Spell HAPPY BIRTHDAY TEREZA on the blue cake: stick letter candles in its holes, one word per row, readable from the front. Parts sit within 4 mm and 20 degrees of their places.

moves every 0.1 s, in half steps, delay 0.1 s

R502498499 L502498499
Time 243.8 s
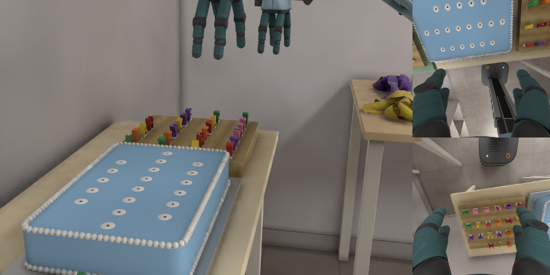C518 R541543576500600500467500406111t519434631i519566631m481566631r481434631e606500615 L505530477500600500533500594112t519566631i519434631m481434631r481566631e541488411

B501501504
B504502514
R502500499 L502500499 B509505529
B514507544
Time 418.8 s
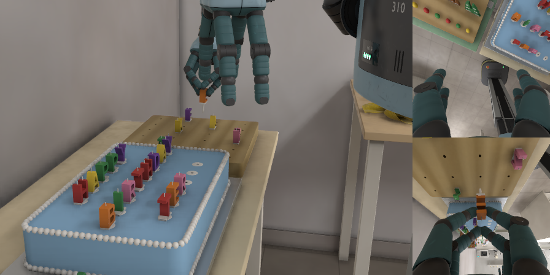C518 R497566555488581443598500479007t519488630i519512631m481505628r481495628e576500603 L507530404500600500480500598112t519566631i519434631m481434631r481566631e572488366

R492482354
R493492351
R493496348
R493498348
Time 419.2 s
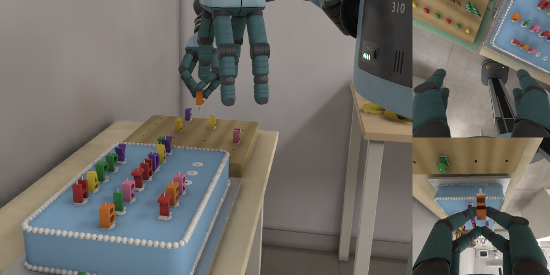C518 R495563532489581443598500480007t519488630i519512631m481505628r481495628e568506603 L507530404500600500480500598112t519566631i519434631m481434631r481566631e572488366

R492498349
R492498349
R492498349e380616427
R492496349
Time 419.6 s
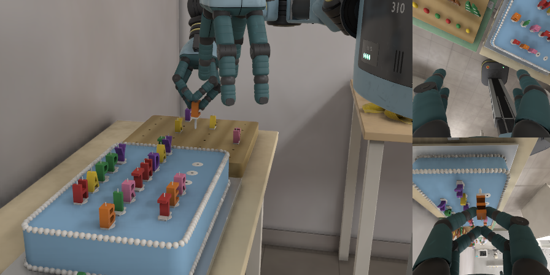C518 R493563508489581443598499480007t519488630i519512631m481505628r481495628e551523600 L507530404500600500480500598112t519566631i519434631m481434631r481566631e572488366

R494498350
R495502354
R496508360
R497518381
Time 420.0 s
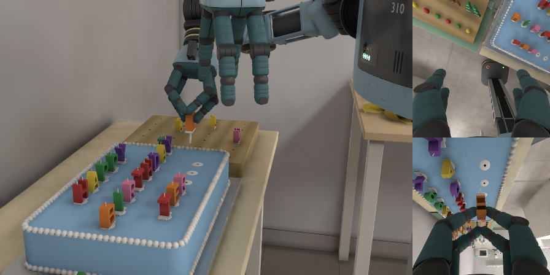C518 R491563484488581442598499480007t519488630i519512631m481505628r481495628e532538584 L507530404500600500480500598112t519566631i519434631m481434631r481566631e572488366

R498530406
R500538442
R500538469
R501528490
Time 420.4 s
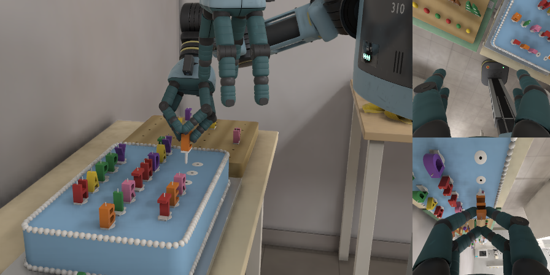C518 R490567469488581443598500480007t519488630i519512631m481505628r481495628e523544570 L507530404500600500480500598112t519566631i519434631m481434631r481566631e572488366

Ri499468479
hold
hold
R503500501
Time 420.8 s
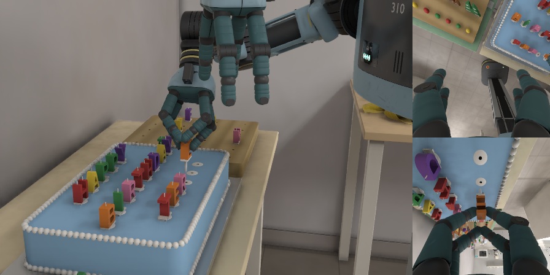C518 R490570468488581442598500480007t519488630i519512631m481505628r481495628e523545569 L507530404500600500480500598112t519566631i519434631m481434631r481566631e572488366

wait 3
R502500503
R503500505
hold
hold
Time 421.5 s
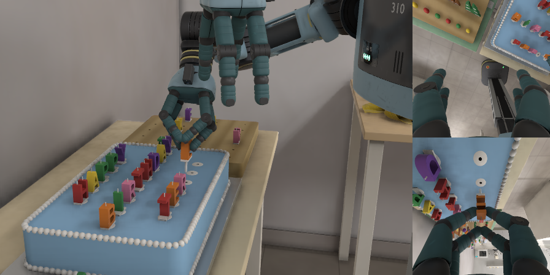C518 R490570469488581442598500480007t519488630i519512631m481505628r481495628e523545570 L507530404500600500480500598112t519566631i519434631m481434631r481566631e572488366

hold
hold
R503514501
R504526500
R502532496
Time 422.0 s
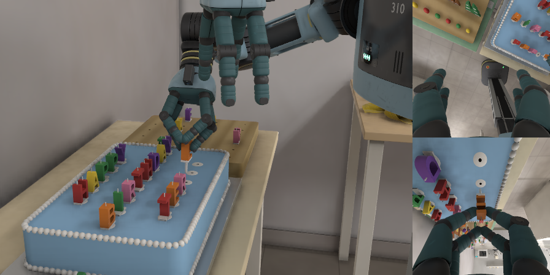C518 R490571469488581442598500480007t519488630i519512631m481505628r481495628e524545570 L507530404500600500480500598112t519566631i519434631m481434631r481566631e572488366

R503526493i499468478m500477484
R501520495i499468478
R503516501i499468479
R502512503t500520490i499468479m500476484r500524484
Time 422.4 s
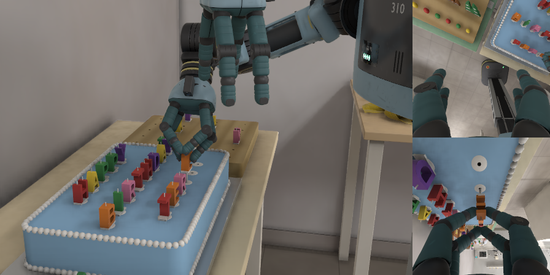C518 R491576468488581442598500480007t519488630i519512630m481505628r481495628e524547569 L507530404500600500480500598112t519566631i519434631m481434631r481566631e572488366

Rt500521489i499467478m500476483r500525483
Ri499467478
Ri499467478
Ri499467478
Ri498467478
R503508501i498467478
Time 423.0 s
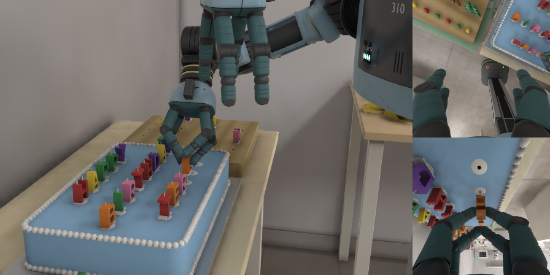C518 R491577468488581442598500480007t519488630i519512630m481505628r481495628e525548570 L507530404500600500480500598112t519566631i519434631m481434631r481566631e572488366

R503522501i498467478
R503532501i498467478
R501532502i498467478
R501522502t500511496i499482491m500487493r500513493
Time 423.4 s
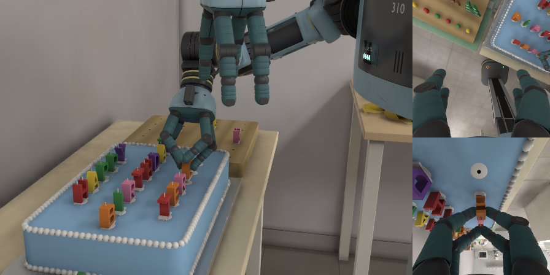C518 R491580468488581442598500480007t519488630i519512630m481505628r481495628e525549570 L507530404500600500480500598112t519566631i519434631m481434631r481566631e572488366

R503508501t501500500i500501500m500499500r500499500
R503500501t500498500i500502500m500502500r500498500
Rt500496500i500504500m500504500r500496500
R502486499t500497500i500504500m500504500r500497500
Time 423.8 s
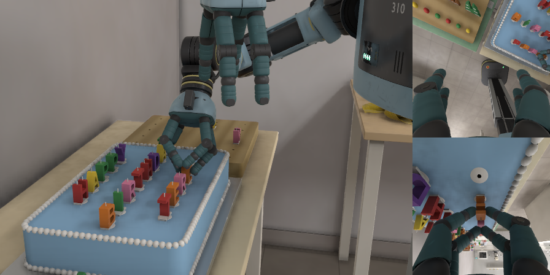C518 R491582468488581442598500480012t519486630i519514631m481506628r481492628e526549570 L507530404500600500480500598112t519566631i519434631m481434631r481566631e572488366

R503462501
R498440520m500506501r500495501
R488434554t500499500i500502500m500507502r500494502
R478446592t500498500m500507502r500493502
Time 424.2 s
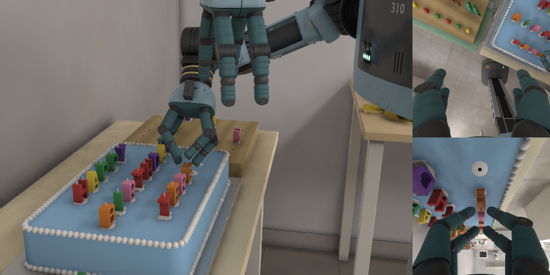C518 R490576470488581442598500479017t519483630i519517631m481511629r481488629e525548570 L507530404500600500480500598112t519566631i519434631m481434631r481566631e572488366

R470468622t500498501m500506502r500494502
R468488638i500501500
R467502643m500503501
R465508644
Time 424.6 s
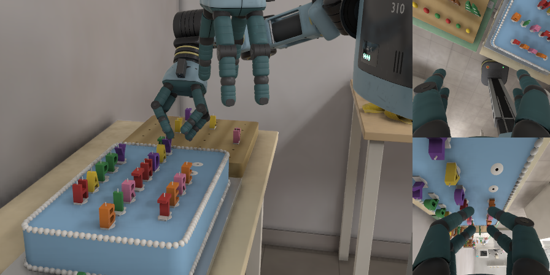C518 R486571489488581442598500479021t519481631i519518631m481518631r481482631e531541582 L507530404500600500480500598112t519566631i519434631m481434631r481566631e572488366

R465510644
R465512644r500499500
R467514643
R466522639
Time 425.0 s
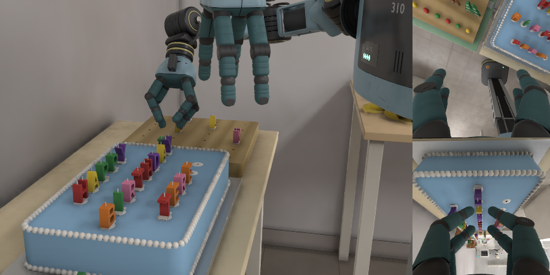C518 R480573512488581442598500480021t519481631i519519631m481519631r481481631e543533594 L507530404500600500480500598112t519566631i519434631m481434631r481566631e572488366

R469534632
R472544617
R478550597
R485550572
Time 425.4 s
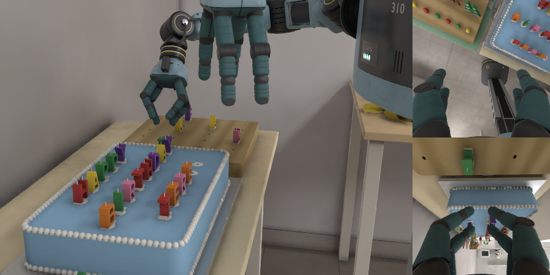C518 R475578533488580442598500480021t519481631i519519631m481519631r481481631e550527599 L507530404500600500480500598112t519566631i519434631m481434631r481566631e572488366

R490542550
R495530531
hold
hold
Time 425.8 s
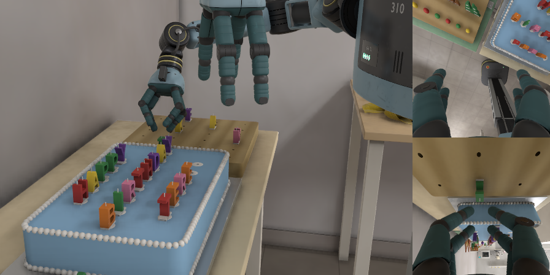C518 R473585542488580442598500480021t519481631i519519631m481519631r481481631e551527599 L507530404500600500480500598112t519566631i519434631m481434631r481566631e572488366

R503502501
hold
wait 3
R502498496
hold
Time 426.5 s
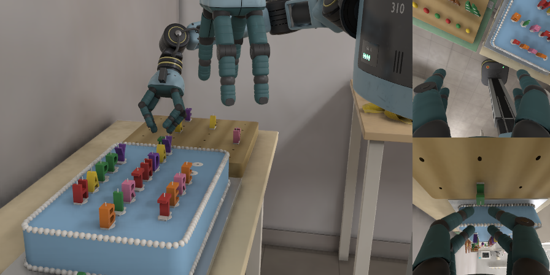C518 R473586542488581442598500480021t519481631i519519631m481519631r481481631e551528599 L507530404500600500480500598112t519566631i519434631m481434631r481566631e572488366

hold
hold
hold
R502512499
R500528500
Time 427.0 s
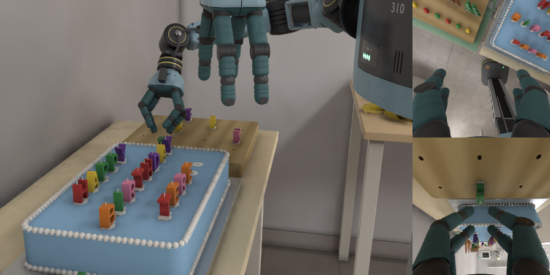C518 R473586542488581442598500480021t519481631i519519631m481519631r481481631e551528599 L507530404500600500480500598112t519566631i519434631m481434631r481566631e572488366

R500538500
R501538502t500506500i500496500m500495500r500505500
R501526502
R502516499t500506500i500496500m500495500
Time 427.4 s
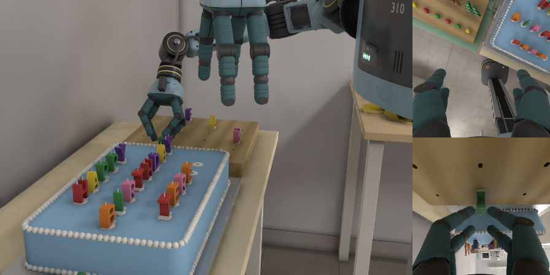C518 R472592542488581442598500480017t519484631i519517631m481517631r481483631e550530598 L507530404500600500480500598112t519566631i519434631m481434631r481566631e572488366

Rt500504500i500496500m500495500r500505500
Ri500496500m500496500r500504500
Rt500506497i500492497m500492496r500508497
R503496501t500516492i500477489m500478488r500521489
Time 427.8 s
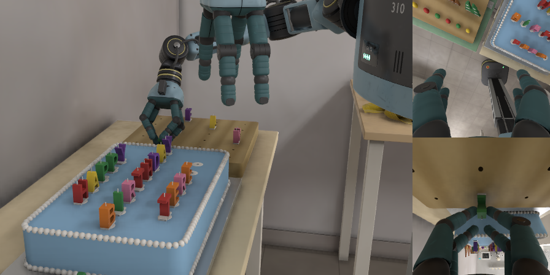C518 R472593542488581442598500480011t519487632i519515631m481512631r481488631e550531598 L507530404500600500480500598112t519566631i519434631m481434631r481566631e572488366

R503478501t500522488i500469482m500472482r500528483
R503450501t500518490i500472484m500479487r500520487
R502416499m500481489r500519489
R503390493t500517492i500473485
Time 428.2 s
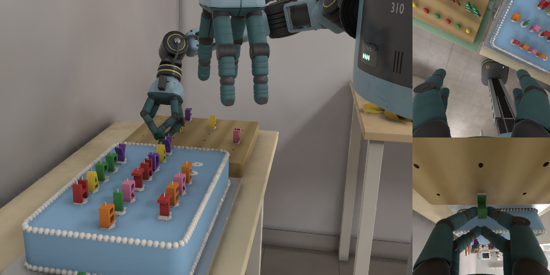C518 R472589542488581442598500480007t519490630i519514631m481505627r481494628e550530599 L506530404500600500480500598112t519566631i519434631m481434631r481566631e572488366

R509378480i500471484m500480488r500520488
R516378460t500518491i500470483m500479487r500521487
R526398431
R536424404
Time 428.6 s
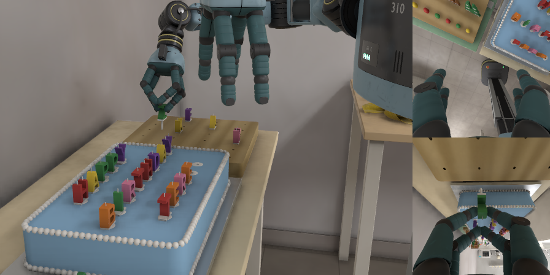C518 R474570538488581443598500479007t519490630i519513631m481505628r481494628e551524600 L507530404500600500480500598112t519566631i519434631m481434631r481566631e572488366

R543456381i500472484m500480488r500520488e473516486
R547478372
R548492366
R548498366
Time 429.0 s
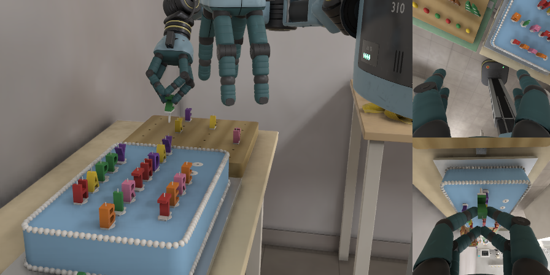C518 R480563520488581443598500479007t519490630i519514631m481505628r481494628e548526598 L507530404500600500480500598112t519566631i519434631m481434631r481566631e572488366

R548498366
R550498368t500517492m500481489
R547502372
R543508381
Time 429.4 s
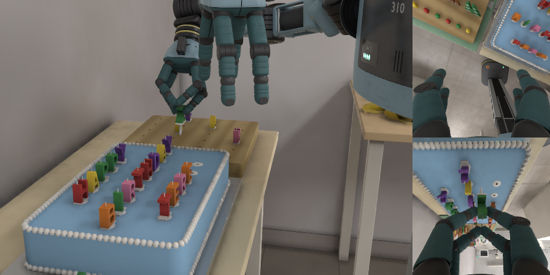C518 R487563498488581443598500480007t519490630i519513631m481505628r481494628e539533591 L507530404500600500480500598112t519566631i519434631m481434631r481566631e572488366

R538520400
R531530423
R521536453r500519489
R512534477
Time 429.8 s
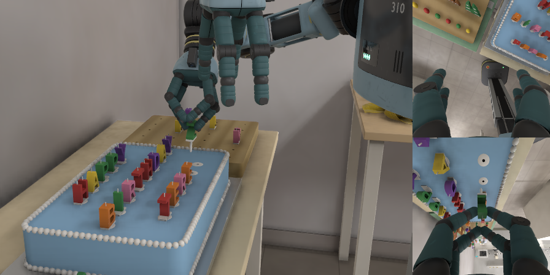C518 R492566482488581443598500480007t519489630i519513631m481505628r481494628e530540582 L507530404500600500480500598112t519566631i519434631m481434631r481566631e572488366

R505524492
hold
R503504501
hold
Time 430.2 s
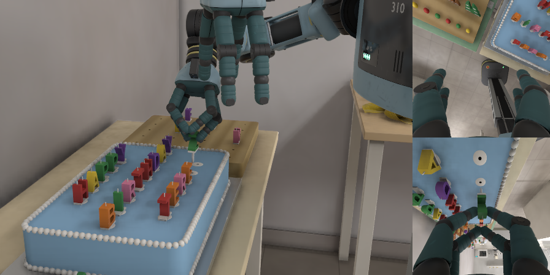C518 R493570480488581442598500480007t519489630i519513631m481505628r481494628e530543580 L507530404500600500480500598112t519566631i519434631m481434631r481566631e572488366

R503500501
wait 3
R501500502
hold
hold
R501498502
Rt500516493m500482489r500518489
hold
hold
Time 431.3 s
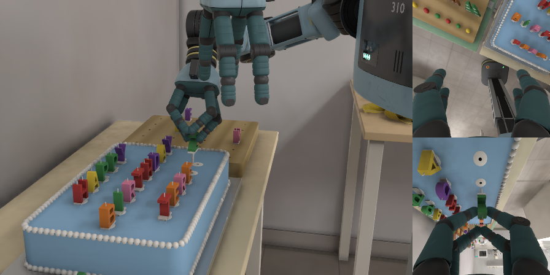C518 R493570480488581442598500480008t519489630i519513630m481505628r481494628e530543580 L507530404500600500480500598112t519566631i519434631m481434631r481566631e572488366

R501514502
R501526502
R501532497i500473485m500482490r500518490
R500526493
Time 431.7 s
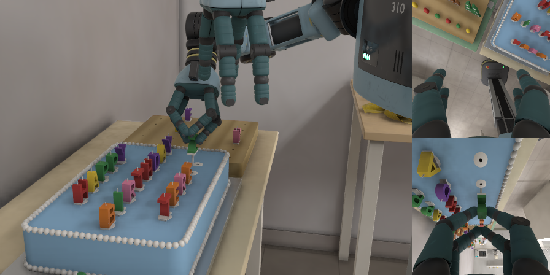C518 R493572480488581442598500480008t519489630i519513630m481505628r481494628e530543580 L507530404500600500480500598112t519566631i519434631m481434631r481566631e572488366

R501520495
R502516499
Rt500515493i500474485m500483490r500517490
Ri500474486m500484491
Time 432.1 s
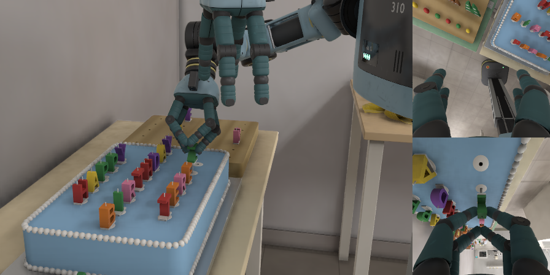C518 R492576479488581442598500480008t519489630i519513630m481505628r481494628e531545580 L507530404500600500480500598112t519566631i519434631m481434631r481566631e572488366

Rt500515494i500475486r500517491
R503500501
hold
hold
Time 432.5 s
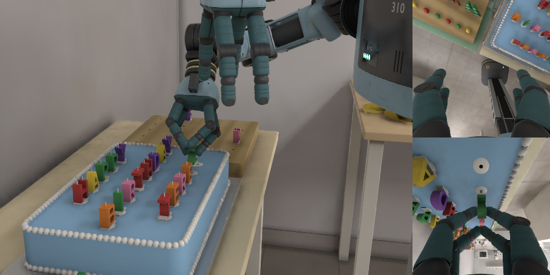C518 R492577480488581442598500480008t519489631i519513630m481505628r481494628e531545580 L507530404500600500480500598112t519566631i519434631m481434631r481566631e572488366

R503516501t500514494i500476488m500485492r500515492
R503530501i500477488m500486492r500514492
R503534501t500513495i500478489m500487493
R503528501t500510496i500483492m500490495r500510495
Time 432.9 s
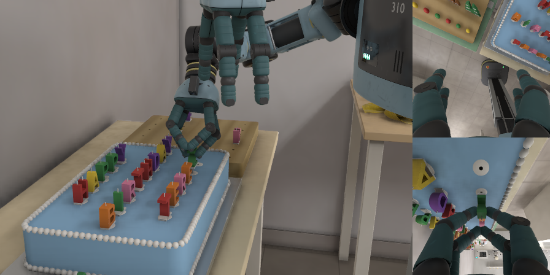C518 R492579480488581442598500480008t519489631i519513630m481505628r481494628e532545580 L507530404500600500480500598112t519566631i519434631m481434631r481566631e572488366

R503514501t500503499i500494498m500497499r500504499
R502502499t500499500i500501500m500501500r500499500
Rt500497500i500503500m500503500r500497500
R502496499t500495500i500505500m500505500r500495500
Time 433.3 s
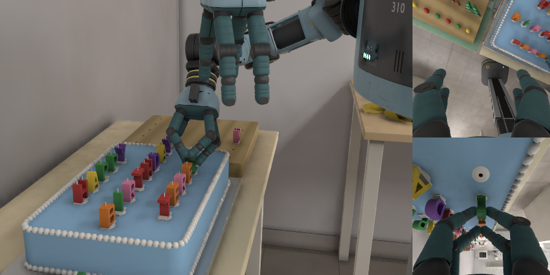C518 R492582480488581442598500480010t519487631i519514630m481506629r481493629e532546580 L507530404500600500480500598112t519566631i519434631m481434631r481566631e572488366

R503474501t500494500i500507500m500509501r500492501
R502450508m500509502r500492502
R505436539i500501501m500508502r500493502
R509438574
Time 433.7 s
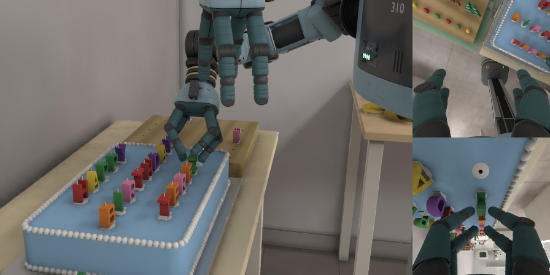C518 R492579480488581442598500479022t519481631i519520631m481513629r481486630e532545580 L507530404500600500480500598112t519566631i519434631m481434631r481566631e572488366

R512456609m500504501r500497501
R514476633
R516492644
R516500649r500499500
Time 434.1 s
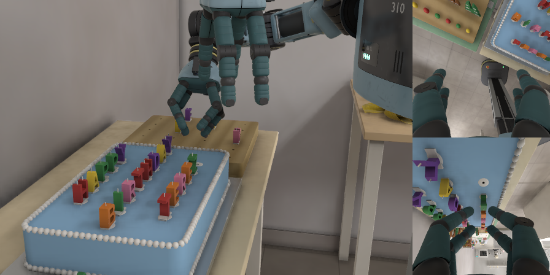C518 R494571494488581442598500479022t519481631i519519631m481518631r481482631e540536591 L507530404500600500480500598112t519566631i519434631m481434631r481566631e572488366

R516504649
R514506648
R514506648e593386519
R514504648
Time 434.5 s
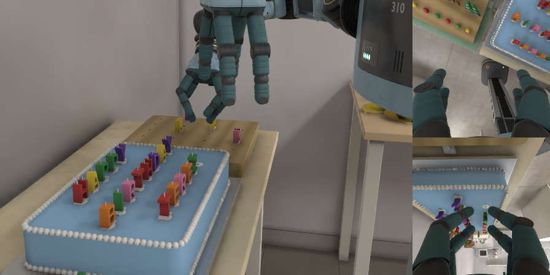C518 R497571518488581442598500480022t519481631i519519631m481519631r481481631e558515602 L507530404500600500480500598112t519566631i519434631m481434631r481566631e572488366

R515504650
R515504650
R516506649
R515506647
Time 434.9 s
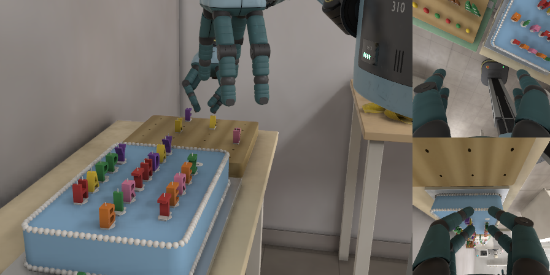C518 R499572542488581442598500479022t519481631i519519631m481519631r481481631e572501603 L507530404500600500480500598112t519566631i519434631m481434631r481566631e572488366

R515510647
R516516644
R516528640
R517538630
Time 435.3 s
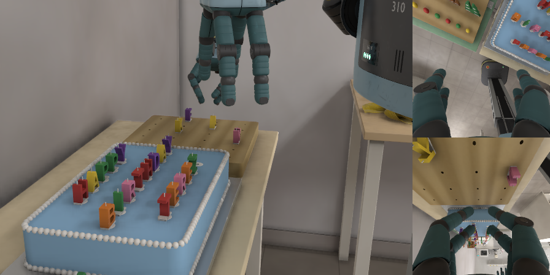C518 R501574566487580442598500479022t519481631i519519631m481519631r481481631e578498602 L507530404500600500480500598112t519566631i519434631m481434631r481566631e572488366

R513548608
R512552586
R508548560
R507540540
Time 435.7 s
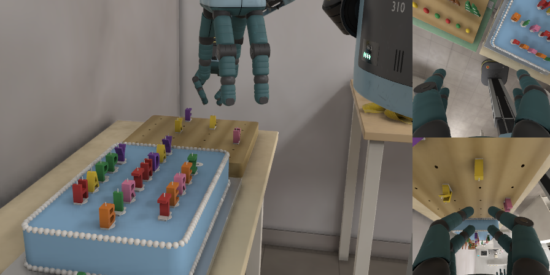C518 R503580585487580441598500479022t519481631i519519631m481519631r481481631e577501603 L507530404500600500480500598112t519566631i519434631m481434631r481566631e572488366

R506524522
hold
hold
R502500499
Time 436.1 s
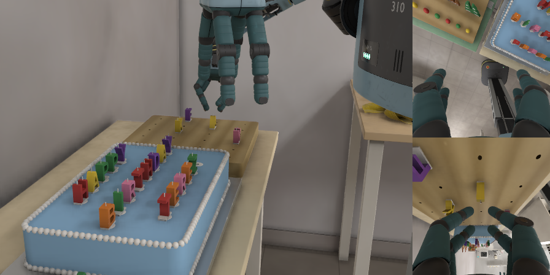C518 R504586591488580442598500480022t519481631i519519631m481519631r481481631e574503604 L507530404500600500480500598112t519566631i519434631m481434631r481566631e572488366

hold
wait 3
R502498496
hold
hold
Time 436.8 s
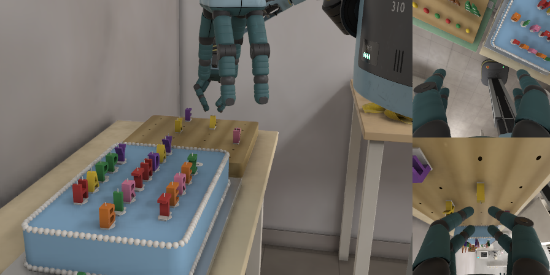C518 R504586591488581442598500480022t519481631i519519631m481519631r481481631e574503604 L507530404500600500480500598112t519566631i519434631m481434631r481566631e572488366

R503498498
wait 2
R502512499
R499528498
R499538498
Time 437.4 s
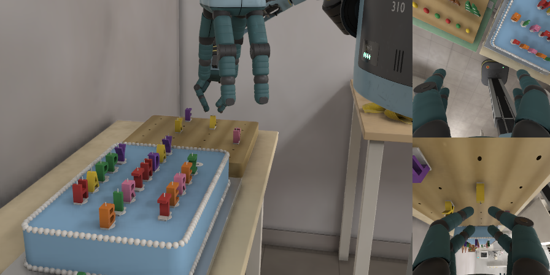C518 R504587591488581442598500480022t519481631i519519631m481519631r481481631e574503604 L507530404500600500480500598112t519566631i519434631m481434631r481566631e572488366

R500538500t500505500i500494500m500495500r500505500
R502528499
Rt500505500i500494500m500495500r500505500
R503506498t500506500i500495500m500495500r500505500
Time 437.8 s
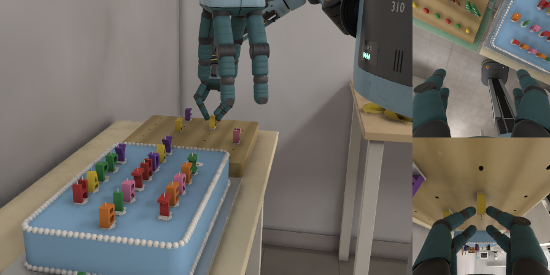C518 R503593591488581442598500480014t519485631i519515631m481515631r481485631e572506604 L506530405500600500480500598112t519566631i519434631m481434631r481566631e572488366

Rt500506498i500491497m500492497r500508497
Rt500516492i500474486m500477488r500524487
R502496499t500524485i500463474m500467477r500534476
R502476499t500521488i500467479m500476484r500524484
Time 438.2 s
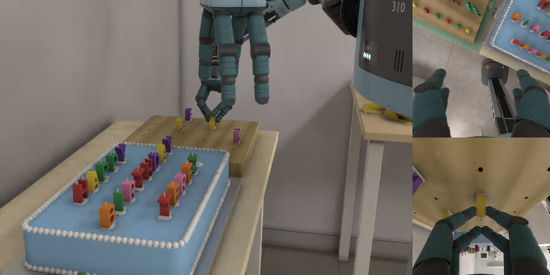C518 R504593591488581442598500480008t519488630i519512631m481506628r481495628e571506604 L507530404500600500480500598112t519566631i519434631m481434631r481566631e572488366

R502450499t500519491i500469481m500479487r500521487
R502416499t500520490i500467479m500477485r500523485e531478498
R503390493t500521489i500466477m500476484r500524484e536468495
R501376478e540466493
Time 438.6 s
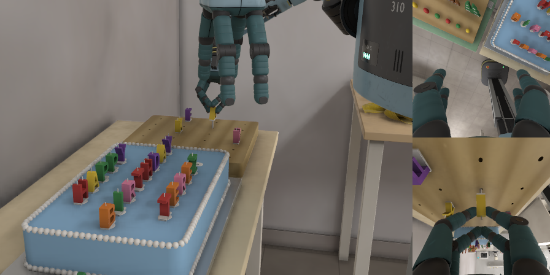C518 R503585591488581442598500479007t519488630i519512631m481505627r481495627e574504604 L507530405500600500480500598112t519566631i519434631m481434631r481566631e572488366

R500378458
R497398425
R494424396t500520489i500467478m500477485r500523485
R493456374
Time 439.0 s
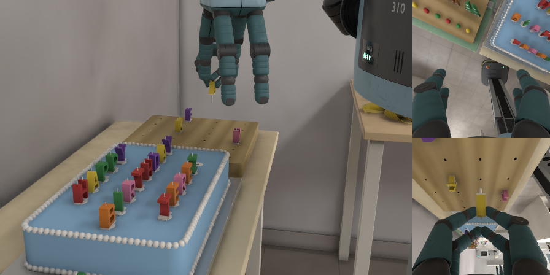C518 R503566583488581443598500479007t519488630i519512631m481505627r481495627e581498602 L507530404500600500480500598112t519566631i519434631m481434631r481566631e572488366

R493478362
R493492360
R495496359t500521488i500466476m500475483r500525483
R494498357i500465476
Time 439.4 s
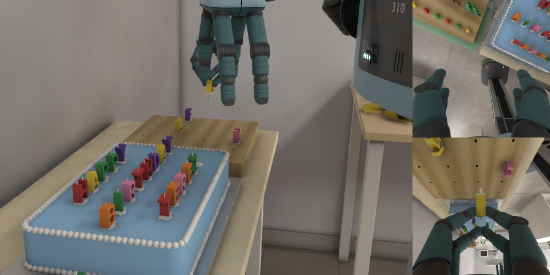C518 R501563562488581443598500480007t519488630i519512631m481505627r481495627e581495601 L507530404500600500480500598112t519566631i519434631m481434631r481566631e572488366

R493498355
R493498355t500523488i500464474m500473481r500526481e440536508
R494498357t500524487i500463473m500472480r500528480
R494500357
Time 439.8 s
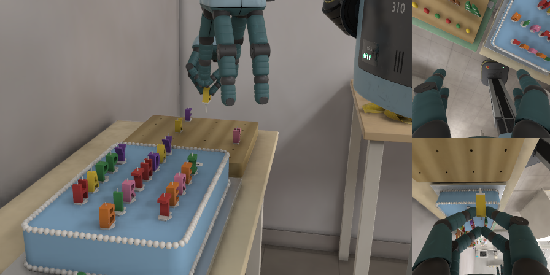C518 R499563539489581443598500480007t519488630i519511631m481505627r481495627e574497602 L507530404500600500480500598112t519566631i519434631m481434631r481566631e572488366

R493500355
R493500355
R492498358
R491500363
